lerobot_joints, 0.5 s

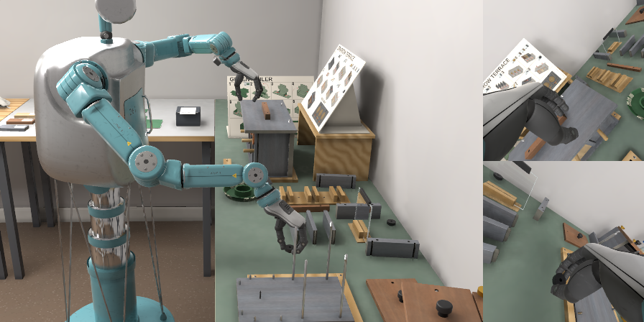R joints 49 25 -32 56 18 -60 36, 643 -354 63, 0 -1 -100, 93 -36 0, 19, tips 16 29 124, 24 63 125, 5 63 125. L joints 90 73 -76 124 65 -75 53, 461 310 303, 0 0 -100, -100 0 0, 37, tips 15 -21 125, 22 -73 125, 4 -72 126. Torso joints 377. Base. Camera 630 -1597 788, -9 93 -36, 99 10 2
{"right_j1.pos": 49.5, "right_j2.pos": 25.3, "right_j3.pos": -31.7, "right_j4.pos": 56.4, "right_j5.pos": 17.9, "right_j6.pos": -59.7, "right_j7.pos": 36.0, "right_grip.pos": 20, "right_thumb_x.pos": 15.5, "right_thumb_y.pos": 28.9, "right_thumb_z.pos": 124.5, "right_index_x.pos": 23.5, "right_index_y.pos": 63.2, "right_index_z.pos": 125.3, "right_middle_x.pos": 5.5, "right_middle_y.pos": 62.7, "right_middle_z.pos": 125.3, "left_j1.pos": 89.9, "left_j2.pos": 73.3, "left_j3.pos": -76.3, "left_j4.pos": 124.3, "left_j5.pos": 65.2, "left_j6.pos": -75.1, "left_j7.pos": 52.7, "left_grip.pos": 38, "left_thumb_x.pos": 15.4, "left_thumb_y.pos": -20.7, "left_thumb_z.pos": 124.5, "left_index_x.pos": 21.6, "left_index_y.pos": -72.7, "left_index_z.pos": 125.4, "left_middle_x.pos": 4.0, "left_middle_y.pos": -72.5, "left_middle_z.pos": 125.7, "t1.pos": 376.8, "forward.pos": 0.0, "left.pos": 0.0, "turn_left.pos": 0.0}

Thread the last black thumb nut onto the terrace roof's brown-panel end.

{"right_j1.pos": 49.7, "right_j2.pos": 25.8, "right_j3.pos": -31.4, "right_j4.pos": 58.2, "right_j5.pos": 18.3, "right_j6.pos": -61.6, "right_j7.pos": 35.8, "right_grip.pos": 4, "right_thumb_x.pos": 17.5, "right_thumb_y.pos": 54.5, "right_thumb_z.pos": 115.3, "right_index_x.pos": 21.9, "right_index_y.pos": 50.4, "right_index_z.pos": 121.4, "right_middle_x.pos": 5.3, "right_middle_y.pos": 51.0, "right_middle_z.pos": 120.3, "left_j1.pos": 89.9, "left_j2.pos": 73.3, "left_j3.pos": -76.3, "left_j4.pos": 124.3, "left_j5.pos": 65.2, "left_j6.pos": -75.1, "left_j7.pos": 52.7, "left_grip.pos": 48, "left_thumb_x.pos": 14.9, "left_thumb_y.pos": -12.7, "left_thumb_z.pos": 125.5, "left_index_x.pos": 22.1, "left_index_y.pos": -82.7, "left_index_z.pos": 126.9, "left_middle_x.pos": 4.0, "left_middle_y.pos": -78.5, "left_middle_z.pos": 126.2, "t1.pos": 376.8, "forward.pos": 0.0, "left.pos": 0.0, "turn_left.pos": 0.0}
